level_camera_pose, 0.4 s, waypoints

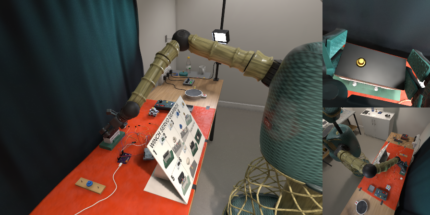R -332 613 849, -69 68 27, 36 0 93, 93. Base. Camera 701, -2 50 87, 100 5 0
R417653462431568527536500593093 B500500500

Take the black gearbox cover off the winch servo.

R417643463431568527536500593081
